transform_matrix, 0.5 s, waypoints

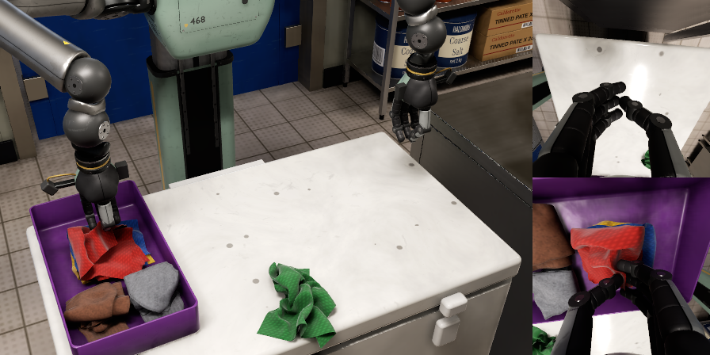R 483 -393 943, -8 1 -100, -100 0 8, 0, tips 0 -6 143, 23 3 145, 0 12 147, -23 4 145. L 542 269 992, -1 1 -100, 100 -2 -1, 0, tips 0 6 145, 23 -3 146, 0 -9 147, -23 -4 146. Base. Camera 1491 -527 1780, -72 34 -60, 43 90 0
right matrix: -0.003 -0.997 -0.080 0.483 -1.000 0.002 0.007 -0.393 -0.007 0.080 -0.997 0.943; gripper: 0.000; thumb: 0.000 -0.006 0.143; index: 0.023 0.003 0.145; middle: 0.000 0.012 0.147; ring: -0.023 0.004 0.145
left matrix: 0.016 1.000 -0.006 0.542 1.000 -0.015 0.012 0.269 0.012 -0.006 -1.000 0.992; gripper: 0.000; thumb: 0.000 0.006 0.145; index: 0.023 -0.003 0.146; middle: 0.000 -0.009 0.147; ring: -0.023 -0.004 0.146
base: 0.000 0.000 0.000

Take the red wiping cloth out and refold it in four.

right matrix: -0.002 -1.000 -0.007 0.488 -1.000 0.002 0.004 -0.395 -0.004 0.007 -1.000 0.991; thumb: 0.000 0.001 0.140; middle: 0.000 0.005 0.144; ring: -0.023 0.002 0.145
left matrix: 0.016 1.000 -0.005 0.542 1.000 -0.015 0.011 0.270 0.011 -0.006 -1.000 0.992; thumb: 0.000 0.004 0.144; middle: 0.000 -0.007 0.146
